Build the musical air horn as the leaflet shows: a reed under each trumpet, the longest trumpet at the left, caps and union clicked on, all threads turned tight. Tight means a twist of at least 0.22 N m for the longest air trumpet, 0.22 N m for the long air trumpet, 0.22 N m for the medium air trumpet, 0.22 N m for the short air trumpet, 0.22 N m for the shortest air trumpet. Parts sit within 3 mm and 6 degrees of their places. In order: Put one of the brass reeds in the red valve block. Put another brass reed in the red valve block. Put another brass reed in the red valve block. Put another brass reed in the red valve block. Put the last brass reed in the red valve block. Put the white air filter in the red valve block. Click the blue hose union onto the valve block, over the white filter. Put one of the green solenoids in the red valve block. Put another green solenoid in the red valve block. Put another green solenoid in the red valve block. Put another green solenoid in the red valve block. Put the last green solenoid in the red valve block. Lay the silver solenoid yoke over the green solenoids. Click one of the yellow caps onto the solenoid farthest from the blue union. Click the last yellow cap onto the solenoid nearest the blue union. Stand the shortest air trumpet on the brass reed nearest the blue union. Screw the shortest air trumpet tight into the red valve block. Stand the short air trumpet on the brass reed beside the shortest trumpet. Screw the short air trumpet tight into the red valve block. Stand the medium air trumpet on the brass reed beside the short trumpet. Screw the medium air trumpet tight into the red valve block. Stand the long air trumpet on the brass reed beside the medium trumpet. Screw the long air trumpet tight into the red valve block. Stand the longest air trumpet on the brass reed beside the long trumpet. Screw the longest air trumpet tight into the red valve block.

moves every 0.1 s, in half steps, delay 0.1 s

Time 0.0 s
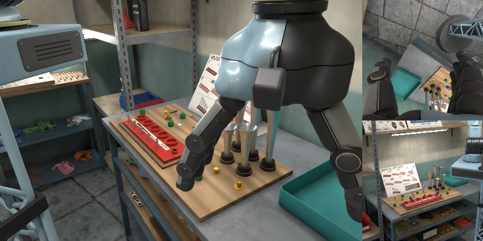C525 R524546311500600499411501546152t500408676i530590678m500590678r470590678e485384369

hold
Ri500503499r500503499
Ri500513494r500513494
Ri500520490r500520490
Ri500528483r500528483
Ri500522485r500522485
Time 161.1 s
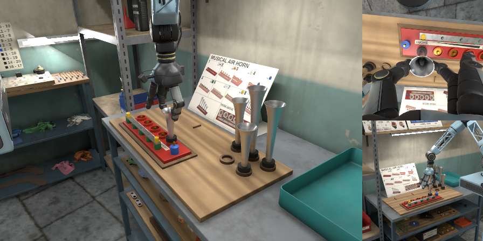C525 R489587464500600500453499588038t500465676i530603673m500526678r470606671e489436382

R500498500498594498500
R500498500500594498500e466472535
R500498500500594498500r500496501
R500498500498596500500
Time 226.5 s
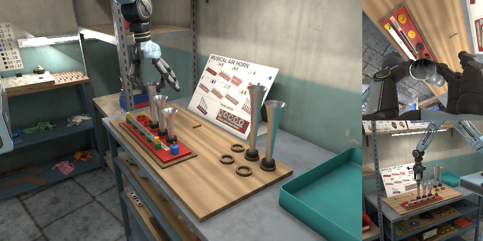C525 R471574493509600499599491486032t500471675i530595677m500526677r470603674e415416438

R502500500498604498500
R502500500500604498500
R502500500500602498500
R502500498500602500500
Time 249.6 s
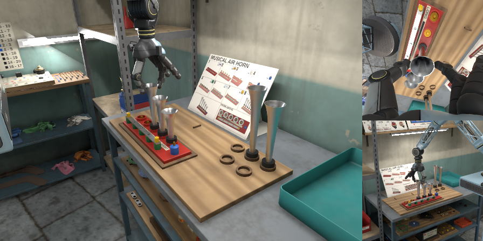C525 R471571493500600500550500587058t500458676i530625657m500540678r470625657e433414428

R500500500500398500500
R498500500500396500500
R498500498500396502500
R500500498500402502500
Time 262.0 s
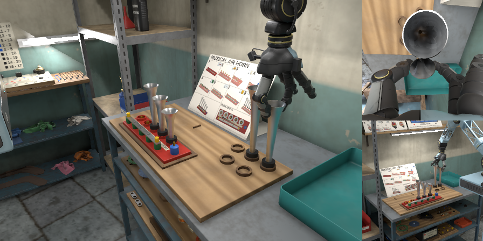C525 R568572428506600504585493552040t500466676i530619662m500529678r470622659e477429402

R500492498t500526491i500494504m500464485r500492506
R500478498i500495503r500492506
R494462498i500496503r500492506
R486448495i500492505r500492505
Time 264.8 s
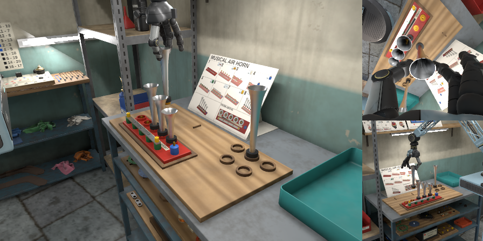C525 R480544507503600506539494592039t500467675i530596676m500529677r470595676e426408424

R420546510502488500500
R440544498
R463536493
R481524493
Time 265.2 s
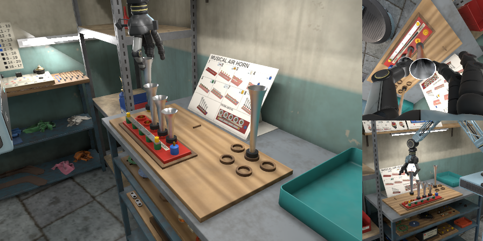C525 R465554509503600507532493594039t500467675i530596676m500529677r470595676e423409427

R494516496
R498512500
R500512500
R500512498
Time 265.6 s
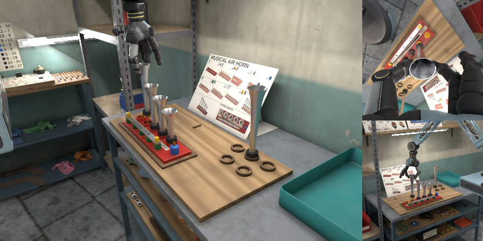C525 R463558508502600507532492594039t500467675i530596676m500529677r470595676e423410428

R500512498
R500512500
R500510500
hold
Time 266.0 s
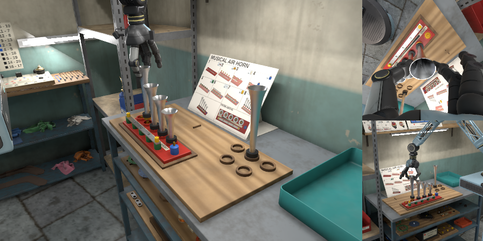C525 R463561508502600507532493594039t500467675i530596676m500529677r470595676e424411429

hold
hold
R500500498
R500504498
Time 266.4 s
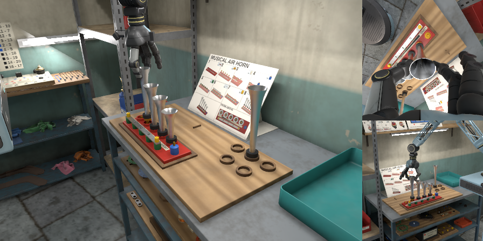C525 R463561508502600507532492594039t500467675i530596676m500529677r470595676e424411429

R500504498
R498504498
R498504498
R500506500
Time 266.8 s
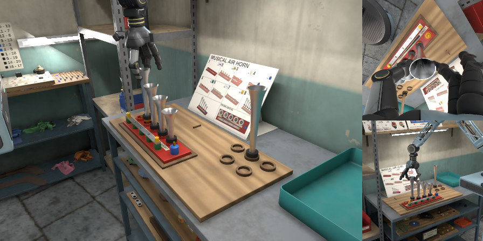C525 R463563508502600507532492594038t500467675i530596676m500529677r470595676e424412430

R500506500
R500504500
hold
hold
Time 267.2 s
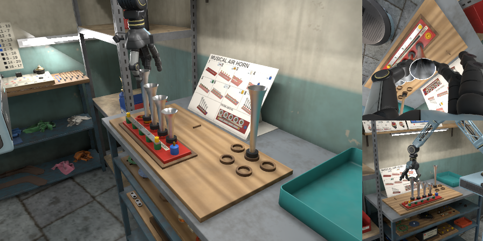C525 R463564508502600507532493594038t500467675i530596676m500529677r470595676e424412430

hold
R500500500
R500502500
R500504500
R500506500
R500504498
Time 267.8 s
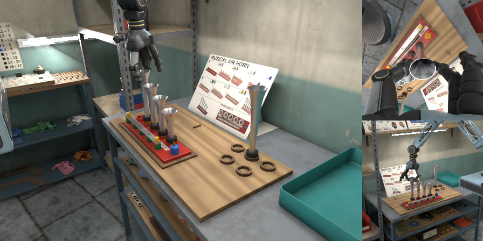C525 R463565508502600507532493594038t500467675i530596676m500529677r470595676e424413431

R500502498
hold
hold
R500502500
R500504500498504500500
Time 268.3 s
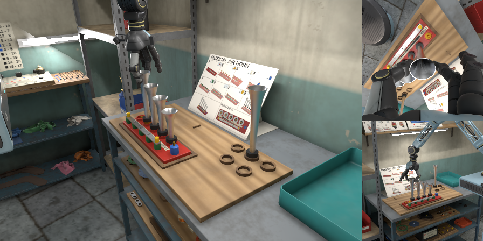C525 R463565508502600507532492594038t500467675i530596676m500529677r470595676e425413431

R500504500498526500500
R500502502500554500500
R500502502500578500500
R500502502500592500500
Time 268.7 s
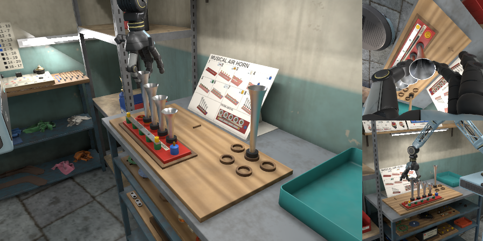C525 R463565508504600506556493582038t500467675i530596676m500528677r470595676e419414434

R500502502498598498500
R500502502498598498500
R500502502500598498500e438520537
R502502502500600500500
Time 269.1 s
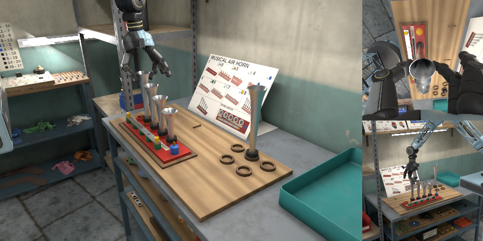C525 R463566508507600502594493535038t500467675i530596676m500528677r470595676e410415439

R502502502500600500500
R500502502498598500500
R500500502498598498500
R502502502500600498500
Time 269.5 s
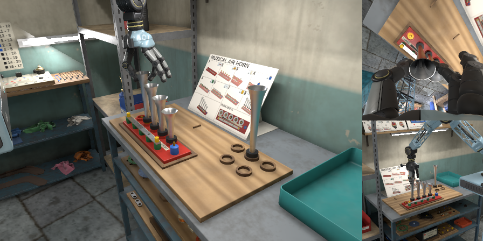C525 R463566507506600498593494464038t500467675i530596676m500528677r470595676e400420446

R502502502500602498500
R502500502500604500500
R502500502500604500500e464536531
R502500502500604500500
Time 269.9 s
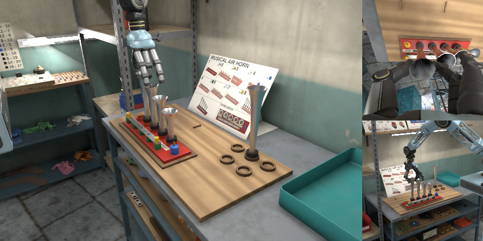C525 R463566507502600494534493406038t500467675i530596676m500529677r470595676e390428453

R500500502500602500500
R502500502500600500500
R502500502500600500500
R502500502498588498500
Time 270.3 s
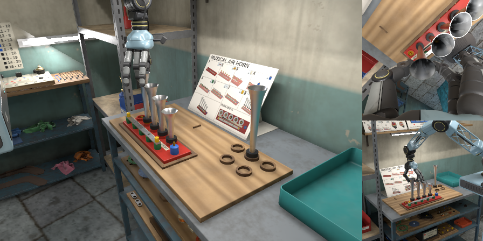C525 R463566507498600494470493405038t500467675i530596676m500529677r470595676e385432457

R502500502498572500500
R502500502500546500500
R502500502502520500500
hold
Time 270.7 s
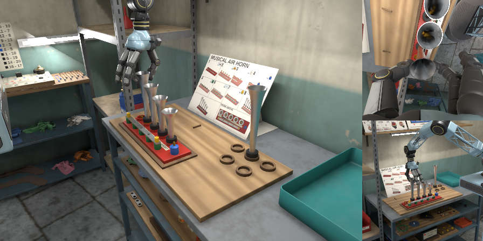C525 R462566507495600495426493434038t500468675i530596676m500529677r470595676e382436459

hold
R500500502500498500500t500516495i500499500m500475492
R500500502500496500500t500504499i500499500m500494499
R500500502500496500500t500499500i500501500m500500501
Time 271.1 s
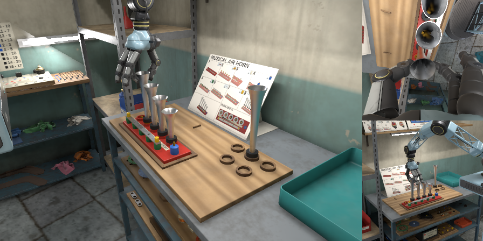C525 R462566507495600495425493434038t500468675i530595676m500529677r470595676e382436459

R500500502500496500500i500501500m500499500
Rt500499500m500499500
R500500500500492500500t500499500m500500499
R500500500502466500500t500496500m500502499e502494496
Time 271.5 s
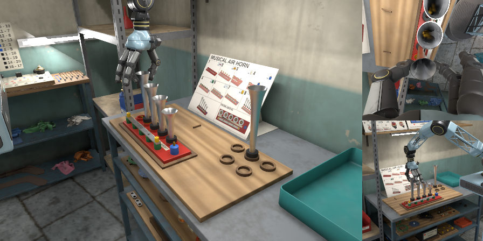C525 R463566508495600495428493431043t500466675i530596676m500532678r470595676e383436459

R502498498502436500500t500491500i500512494m500508499r500512494
R502496498500416500500t500493501i500517490m500508500r500517491
R502496498500404500500i500516490m500505501r500517490
R500496498502402500500i500513491r500516489
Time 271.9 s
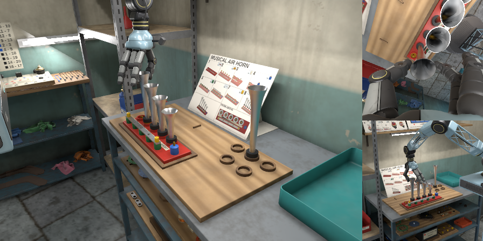C525 R463566507497600494461493408054t500460675i530606671m500538677r470605671e385433457

R498494500502402500500i500513490r500513490
R500492498502404500500i500510492r500510492
R500494498502404502500
R500494498504406504500i500503497e534468471
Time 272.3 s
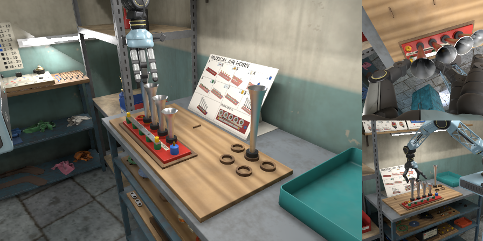C525 R463565507502600495540494409058t500458676i530622659m500539678r470622659e393424450

R502494498504406504500
R500494500504404504500r500501499
R500494500502404504500
R502496500502404504500
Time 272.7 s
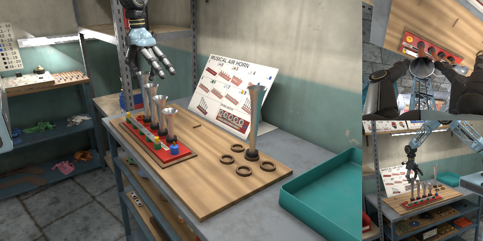C525 R463564508503600498586497450058t500458676i530624657m500539678r470624657e399420446

R500498502502404504500
R500498500500404504500
R500498502500404504500
R500498502500402502500
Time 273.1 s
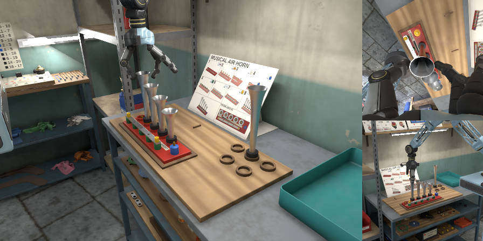C525 R463563508501600500598499519058t500458676i530624657m500539678r470624657e410416440

R500500500500400502500
R498500500500400502500
R498500500500400502500
R498500500500400500500e535498483
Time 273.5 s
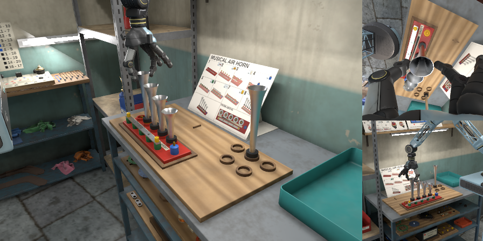C525 R463563508500600500559500581058t500458676i530624657m500539678r470624657e420415436

R498500500500400500500
R498500500500400502500
R500498498500400502500
R500498498500400502500
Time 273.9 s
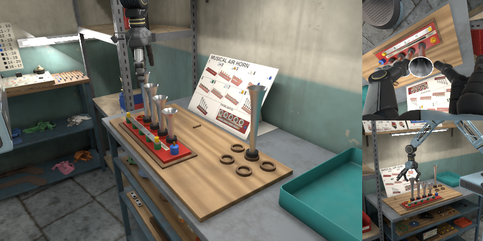C525 R462563508500600500488500599058t500458676i530624657m500539678r470624657e428415432

R498500498500400500500
R498500498500402500500
R500500498500400502500
R500500498500400502500e539506481
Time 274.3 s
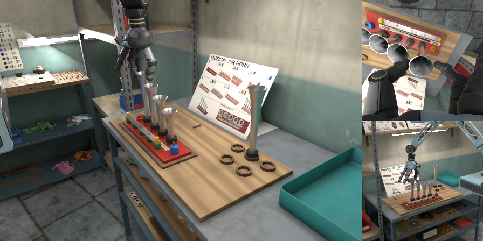C525 R462563508500600500418501557058t500458676i530624657m500539678r470624657e439415426

R500500498500400502500
R498500498500400500500
R502500498502402500500
R502500498502410502500
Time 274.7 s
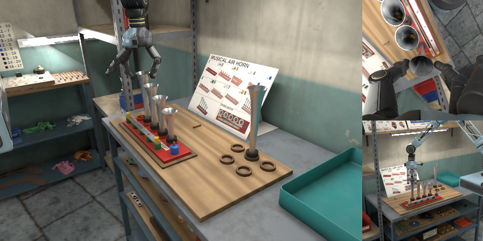C525 R462563508501600500401501485058t500458676i530624657m500539678r470624657e448417422

R502500498500424502500
R500500498500456500500
R498500500500486500500
hold
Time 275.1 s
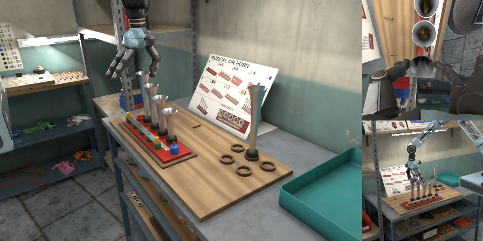C525 R462563507500600500418500443058t500458676i530624657m500539678r470624657e453419419

hold
R502500500500504500500t500503500m500497500
R500498500500506500500t500505500m500495500
Rt500505500m500494500
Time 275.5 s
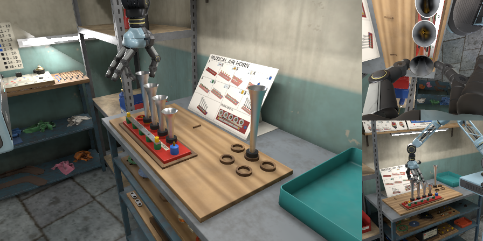C525 R462563507500600500417500444057t500458676i530624657m500539678r470624657e453419420

R500500498500502500500t500506500m500494500
R500500498500502500500t500500499m500494500
Rm500494500
R500500500500502500500m500494500
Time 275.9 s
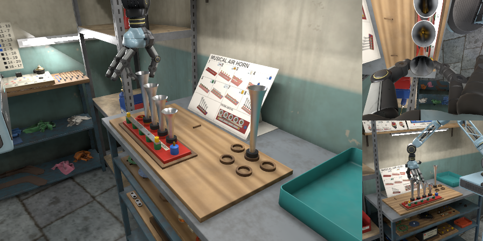C525 R462563507500600500416500446047t500461676i530624657m500531678r470624657e452419420

R500500500500506500500t500507499i500499501m500495498r500499501
R500500500500524500500t500512498i500494505m500489496r500494505
R500498500500548500500t500515497i500493506m500484494r500493506
R500498500500572500500i500492506m500483495r500492506
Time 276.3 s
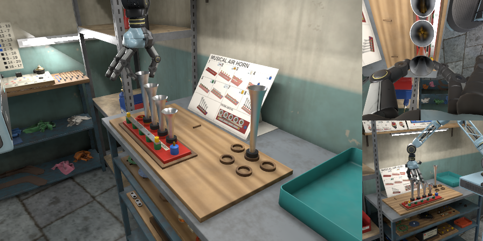C525 R462563507500600500410500457043t500463676i530621660m500529678r470621659e450418421

R498498500500590498500i500492506r500492506
R498498502500598498500i500492506m500483495r500492506
R498498502500600500500i500492505r500492505
R500498500500598500500i500492505r500492505e451490522
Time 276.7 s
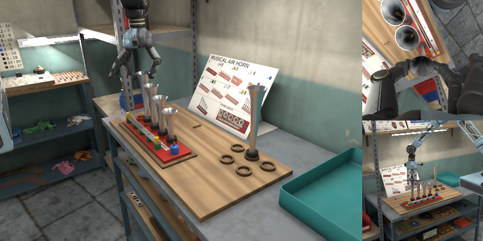C525 R462564508500600500403500522042t500463676i530612667m500529678r470612667e442416425

R500498500500598500500i500492505r500492505
R498498502500600498500i500492505r500492505
R500498500498602498500i500492505r500492504
R500498500498602500500i500493504r500492504
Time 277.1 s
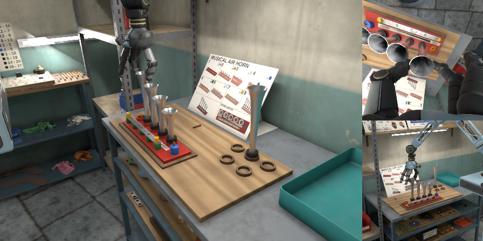C525 R462564508500600501436500577042t500464676i530604672m500529678r470604672e435415428

R500498500500602500500
R500498500500602498500
R500498500498604498500
R500498500498604500500
